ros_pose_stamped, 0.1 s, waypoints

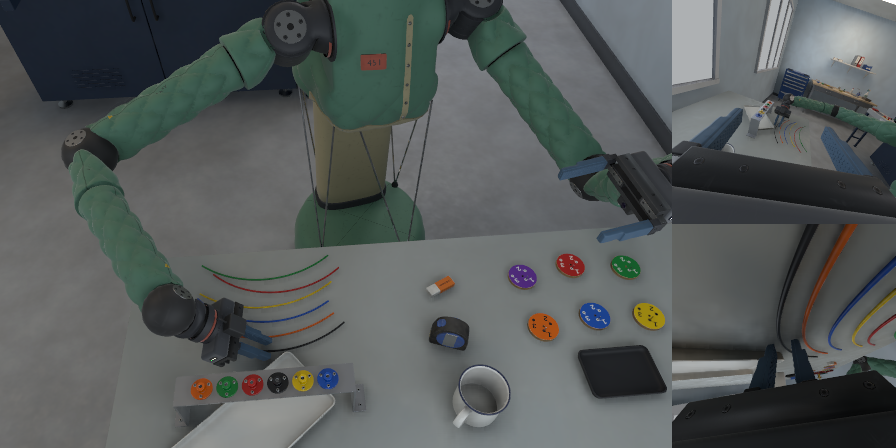R 758 -456 16, 19 68 -71, -96 27 0, 21. L 821 65 354, -3 -100 -7, -100 3 8, 110. Camera 1207 -436 942, -60 17 -78, 27 96 0
right_pose: {position: {x: 0.7576, y: -0.4557, z: 0.0155}, orientation: {x: -0.559, y: 0.737, z: 0.229, w: 0.302}}
right_gripper: {position: 0.0214}
left_pose: {position: {x: 0.8208, y: 0.0654, z: 0.3544}, orientation: {x: 0.529, y: -0.506, z: 0.455, w: 0.507}}
left_gripper: {position: 0.1100}

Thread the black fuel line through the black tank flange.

right_pose: {position: {x: 0.7582, y: -0.4555, z: 0.0123}, orientation: {x: -0.559, y: 0.740, z: 0.228, w: 0.297}}
right_gripper: {position: 0.0064}
left_pose: {position: {x: 0.8210, y: 0.0653, z: 0.3542}, orientation: {x: 0.529, y: -0.505, z: 0.456, w: 0.507}}
